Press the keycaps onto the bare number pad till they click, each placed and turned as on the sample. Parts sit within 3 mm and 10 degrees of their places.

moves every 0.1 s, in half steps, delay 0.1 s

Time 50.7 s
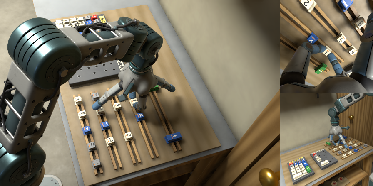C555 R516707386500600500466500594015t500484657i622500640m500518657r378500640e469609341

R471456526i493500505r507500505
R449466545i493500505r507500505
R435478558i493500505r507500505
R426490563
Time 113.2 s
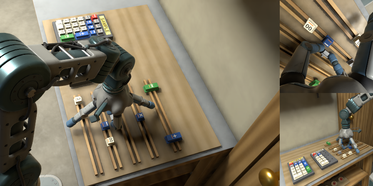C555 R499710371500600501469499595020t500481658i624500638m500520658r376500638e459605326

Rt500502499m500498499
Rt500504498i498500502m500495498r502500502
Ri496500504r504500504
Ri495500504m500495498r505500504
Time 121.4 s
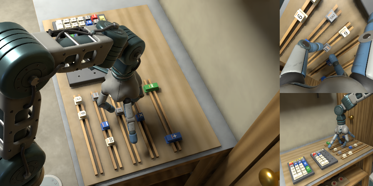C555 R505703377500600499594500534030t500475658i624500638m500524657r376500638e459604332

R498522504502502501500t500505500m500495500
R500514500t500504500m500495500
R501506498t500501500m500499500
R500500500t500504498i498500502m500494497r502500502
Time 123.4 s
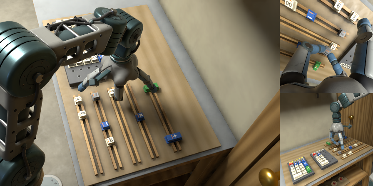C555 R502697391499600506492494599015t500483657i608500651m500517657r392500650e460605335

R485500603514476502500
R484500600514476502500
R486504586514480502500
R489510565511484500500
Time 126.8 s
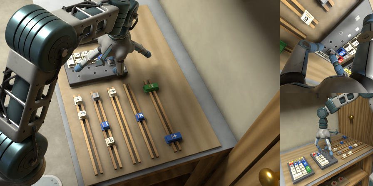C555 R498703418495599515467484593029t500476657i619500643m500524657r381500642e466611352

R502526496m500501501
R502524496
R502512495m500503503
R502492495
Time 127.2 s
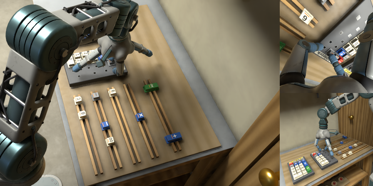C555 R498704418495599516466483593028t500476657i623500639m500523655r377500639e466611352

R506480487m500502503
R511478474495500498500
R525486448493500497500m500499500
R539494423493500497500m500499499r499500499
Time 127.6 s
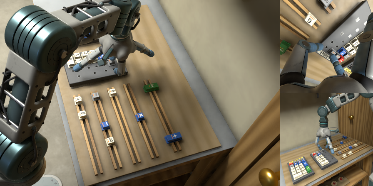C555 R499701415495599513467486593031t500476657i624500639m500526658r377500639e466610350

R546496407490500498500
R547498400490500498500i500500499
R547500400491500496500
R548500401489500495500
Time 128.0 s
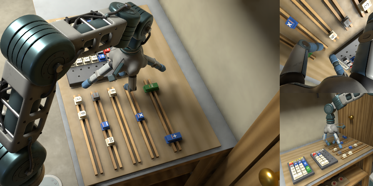C555 R509700397497600508466492594030t500476657i624500639m500525658r376500638e466609341

R544504410490500498500
R537516427492500499500
R527520444495502498500
R515516465
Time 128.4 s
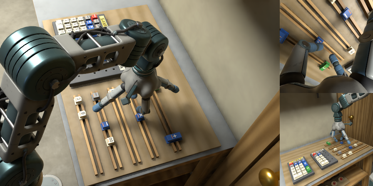C555 R518701378499600502466498594030t500476657i624500638m500525658r376500638e468608334

R508510482498500499500
hold
hold
R500500500
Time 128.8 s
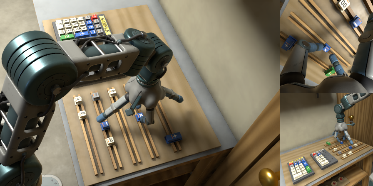C555 R521703373500600500466500594030t500476657i624500638m500525658r376500638e469608332

hold
R500502500t500504500m500495500
R500510500
R500520500t500504500m500495500
R501520498t500504500m500495500
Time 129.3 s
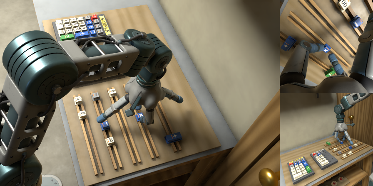C555 R521705373500600500466500594023t500479657i624500638m500521658r376500638e469609333

R500514500t500504500m500495500
R500506500t500502500m500499500
R500500500t500503499i499500501m500495498r502500502
R500488500t500503498i496500504m500494496r505500504e498502490
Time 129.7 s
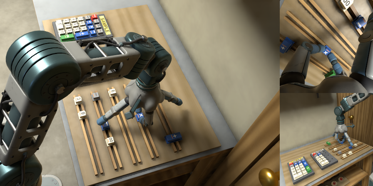C555 R521707373500600500466500594016t500482657i624500638m500517658r376500638e470609333

R499476502t500504498i494500505m500493497r507500506
R489462515502500501500i494500505r507500505
R478458534504500502500i495500504m500495498r506500505
R463464558507500503500i494500505r506500504
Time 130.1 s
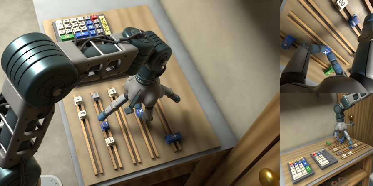C555 R519702375500600501466499594014t500483657i618500644m500516657r383500644e469609332

R453478576509500504500i494500505r505500504
R447490586512500503500i496500503r506500504
R445498589512500503500i500500499
R444500587511500505500r504500503
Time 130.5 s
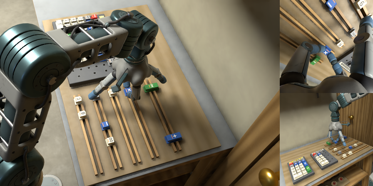C555 R509697391498600508467492594014t500483657i612500648m500516657r390500648e465607335

R447500586511500505500
R447500586511500505500
R447500584512498503500
R455504572510498502500
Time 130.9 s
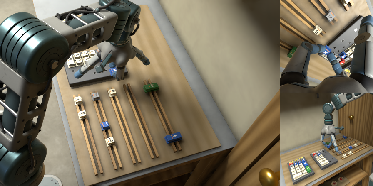C555 R497697409495599515467484593014t500483657i614500647m500516657r392500651e464608343

R464510556509500504500
R479516532
R492520512
R499514502
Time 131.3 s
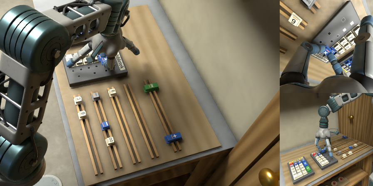C555 R490700419493598519467479592014t500483657i614500647m500516657r393500651e463609348

R500506500
hold
hold
R500504500
R500506500
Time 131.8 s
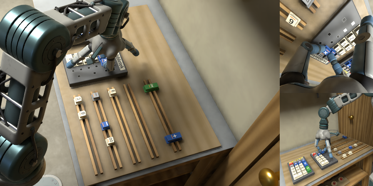C555 R490701420493598520467479592014t500483657i614500647m500516657r393500651e463609349

R499508502
R498508499
R498506499
hold
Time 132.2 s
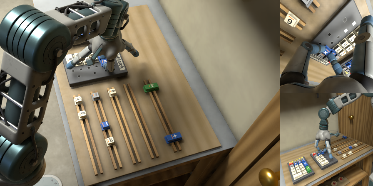C555 R490703420493598520467479592014t500483657i614500647m500516657r393500651e463610350

hold
Rt500503499m500496498
Rt500501500m500499500
Rt500499500m500501500
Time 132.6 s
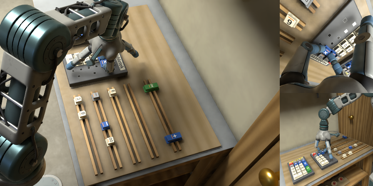C555 R490703420493598520467479592014t500483657i614500647m500516657r393500651e464610350

Rt500497500m500503500
Rt500495500m500505500
Rt500493500i505500496m500508500r492500494
Rt500496500i507500495m500508500r488500491
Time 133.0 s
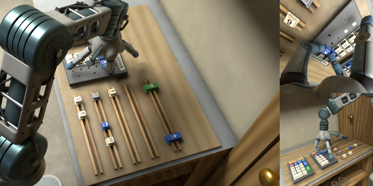C555 R490703420493598520467479592020t500480657i614500647m500518657r393500651e464610350

Ri506500495m500508501r487500490
Ri506500495m500502500r491500493
R501496498498500499500r494500495
R502492495496500498500i503500497m500499500
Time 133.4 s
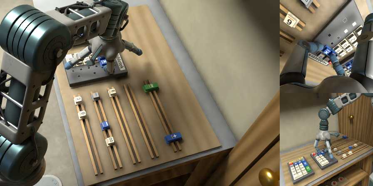C555 R490703420493598520467479592032t500476657i620500641m500526657r380500641e464610350

R506492481493500497500i502500498m500499500
R510496472491500496500r499500499
R508506477
R504518491496500498500
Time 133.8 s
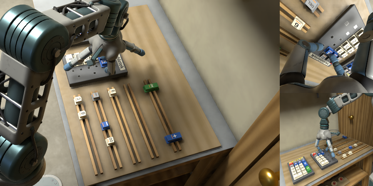C555 R492702416495599515467484593031t500476657i624500639m500525657r377500639e463609349

R500522500
R501526498m500500501
hold
R502520495m500502503
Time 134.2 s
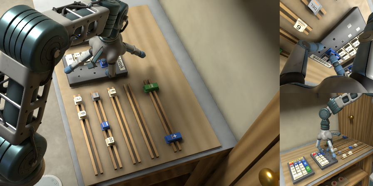C555 R492704416496599516466484593028t500476657i624500638m500523655r376500638e463609349

R502502496
R499484493m500503504
R493478482
R486482463495500498500m500500501
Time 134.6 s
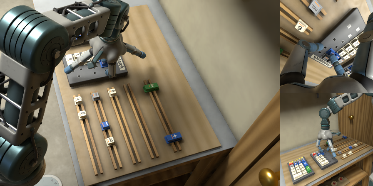C555 R492702415495599515467485593031t500476657i624500638m500525658r376500638e463609348

R476490435492500499500m500499499
R469494416490500498500
R464496408490500498500
R463500405490500498500
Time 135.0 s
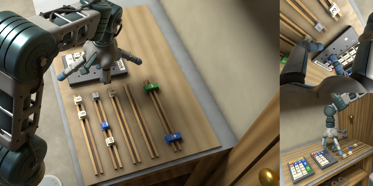C555 R488700403497599510467489594030t500476657i624500638m500525658r376500638e458605339

R465502406488500497500
R467502407488500497500
R470508421490500498500
R476518437494500499500
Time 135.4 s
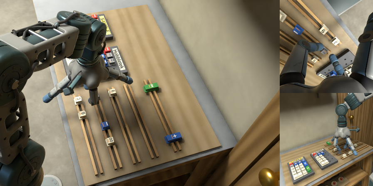C555 R481700383500600503466497594030t500476657i624500638m500525658r376500638e450602324

R484518458496500500500
R492514474
R496508489
hold
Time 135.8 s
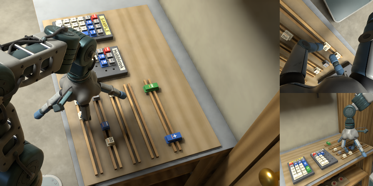C555 R477703372500600500466500594030t500476657i624500638m500525658r376500638e447602317

hold
hold
R501510498t500505501m500494500
R501520498t500509501
R501522498t500505500m500494500
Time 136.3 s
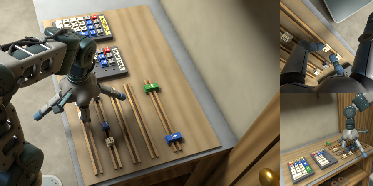C555 R477704372500600500466500594028t500477657i624500638m500524658r376500638e447602318

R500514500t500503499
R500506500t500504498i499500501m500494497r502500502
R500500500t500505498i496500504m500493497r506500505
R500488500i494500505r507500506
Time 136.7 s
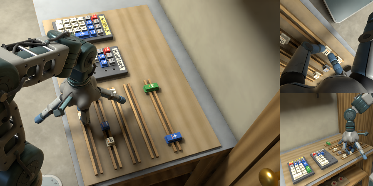C555 R477707372500600500466500594016t500483657i624500638m500518658r377500639e448602319

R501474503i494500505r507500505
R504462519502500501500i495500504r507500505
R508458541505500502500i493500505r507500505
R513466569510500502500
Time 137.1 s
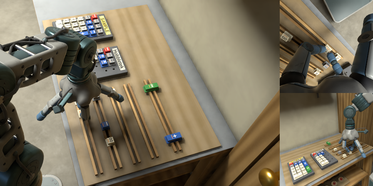C555 R477703373500600501467499594009t500486656i617500644m500514656r385500645e447602318

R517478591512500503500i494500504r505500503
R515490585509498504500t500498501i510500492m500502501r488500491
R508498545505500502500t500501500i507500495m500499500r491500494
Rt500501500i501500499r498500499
